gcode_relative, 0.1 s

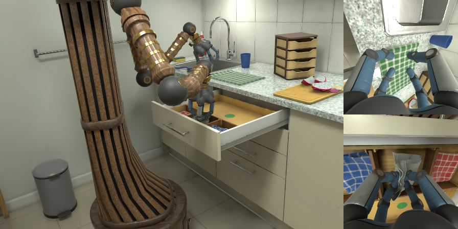R 391 -118 828, -8 17 -98, 35 93 13, 8, tips 0 -15 176, 11 2 175, 1 12 175, -11 -4 175. L 589 406 1014, 52 24 -82, 23 89 40, 55, tips 0 37 179, 37 0 179, 0 -38 179, -38 0 179. Base. Camera 108 -1552 1413, 9 93 -35, 99 -12 -8

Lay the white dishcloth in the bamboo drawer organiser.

T1 G91 G1 X1.4 Y-3.0 Z-2.4 A-0.3 B-0.1 C0.0 S0.0
